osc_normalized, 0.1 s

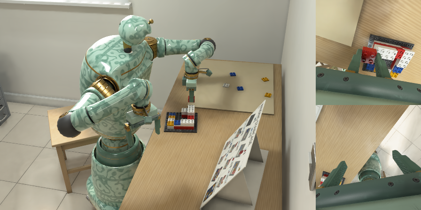R 404 -411 234, 0 0 -100, -55 -83 -1, 110. L 405 104 100, 0 1 -100, 31 -95 -1, 31. Base. Camera 971 -1417 1144, -37 74 -56, 91 42 -5

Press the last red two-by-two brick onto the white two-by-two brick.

[0.000, 0.000, 0.000, 0.000, 0.000, 0.000, -1.00, -0.036, -0.068, -0.012, 0.000, 0.000, 0.004, 0.64, 0.000, 0.000, 0.000]
